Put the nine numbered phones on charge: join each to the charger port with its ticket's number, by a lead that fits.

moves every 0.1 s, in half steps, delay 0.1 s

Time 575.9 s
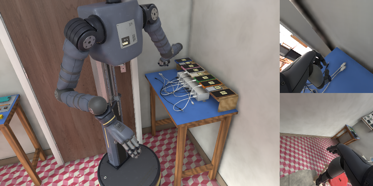C533 R477651387500600500587500451096t515488623i521606624m504606625r487607622l472604602e398619449 L544679639492599507600507505005t517468606i518438608m506457574r490460566l478461560e540614565

L493504513
hold
hold
hold
R500504500 L500504500
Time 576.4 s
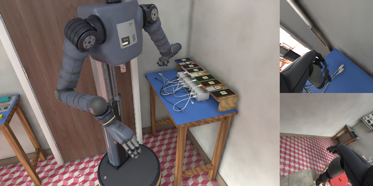C533 R477651387500600500587500451096t515488623i521606624m504606625r487607622l472604602e398619449 L543679640492599508600507505005t517468606i518438608m506457574r490460566l478461560e540614566

R500516500e500518500 L500518500e498520498
R500534500e500536500 L500534500e499538496
R500548500e500546502 L500548500e500546498
R500554500e499544504 L500552500e500542502
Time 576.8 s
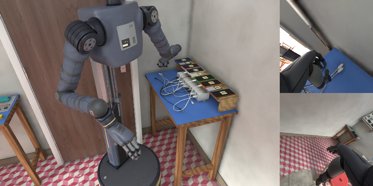C533 R476656387500600500587500451096t515488623i521606624m504606625r487607622l472604602e398625450 L543684640492599508600507505005t517468606i518438608m506457574r490460566l478461560e540620566

R500550500e500542502 L500550500e500544502
R500546500e500542500 L500546500e498544500
R500536500e500542498 L500536500e499544496
R498522500e501536496 L500522500e499540494
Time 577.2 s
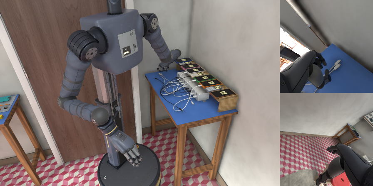C533 R477665387500600500587500451096t515488623i521606624m504606625r487607622l472604602e398632450 L543694640492599508600507505005t517468606i518438608m506457574r490460566l478461560e540626567

Le501520494
hold
hold
hold
